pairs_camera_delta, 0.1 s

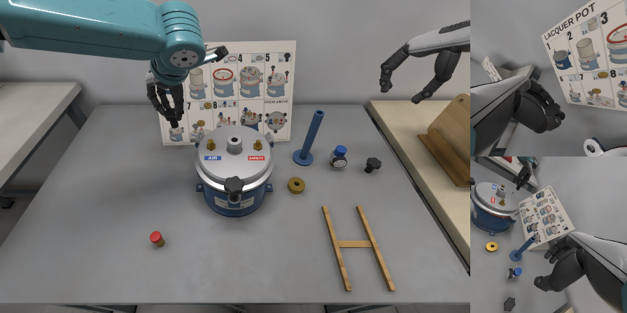R 339 -133 434, 0 64 77, -71 -54 45, 42, tips 15 18 125, 21 75 125, 4 75 125. L -152 -108 513, 0 65 76, 77 49 -41, 28, tips 15 -25 124, 21 -68 125, 4 -68 125. Base. Head 0 50. Camera 1281, 0 -64 -77

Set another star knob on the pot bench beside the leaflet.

R: position x=+0 y=+0 z=+0 grip=+1 thumb thumb_x=+0 thumb_y=+0 thumb_z=+0 index index_x=+0 index_y=+0 index_z=+0 middle middle_x=+0 middle_y=+0 middle_z=+0 | L: position x=-15 y=+0 z=+13 rotation rx=+0.0 ry=+6.4 rz=+7.2 grip=-15 thumb thumb_x=+0 thumb_y=-17 thumb_z=-4 index index_x=-1 index_y=+10 index_z=-3 middle middle_x=+1 middle_y=+6 middle_z=-2 | base forward=+0 left=+0 turn_left=+0.0 | head pan=+0.0 tilt=+0.1
